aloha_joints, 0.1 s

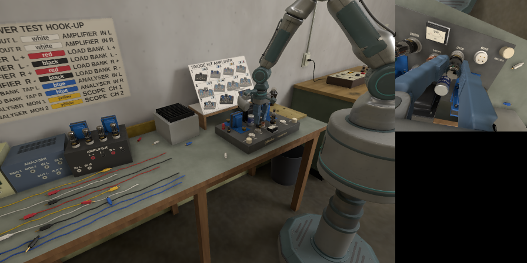R joints -13 34 122 0 24 28, 474 101 104, 1 0 -100, 26 97 0, 26. Torso joints 253. Base. Camera 31 987 589, 62 -61 -49, -73 -69 -7
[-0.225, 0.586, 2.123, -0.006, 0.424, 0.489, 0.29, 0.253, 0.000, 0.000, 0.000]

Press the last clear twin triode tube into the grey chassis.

[-0.226, 0.586, 2.122, -0.007, 0.425, 0.491, 0.00, 0.253, 0.000, 0.000, 0.000]
